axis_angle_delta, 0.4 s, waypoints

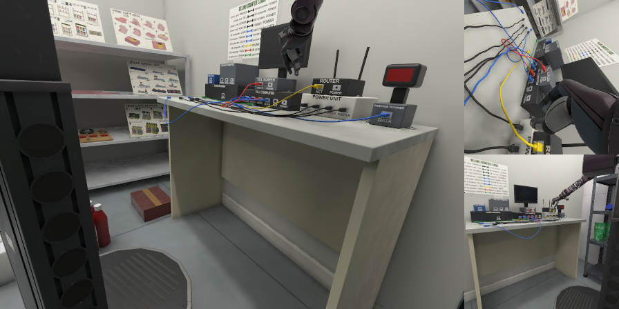R 511 -327 993, 46 -17 -87, 59 79 16, 11, tips 13 23 104, 13 56 105, 6 36 62, -9 34 55, -18 33 50. Base. Camera -226 -570 939, 81 50 -31, 55 -84 6

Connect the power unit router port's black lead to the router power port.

position: -0.1 -0.1 0.0; gripper: 1.1; thumb: 0.0 0.0 0.0; index: 0.0 0.0 0.0; middle: 0.0 0.0 -0.1; little: 0.1 0.0 -0.1
base: 1.8 3.4 -1.7
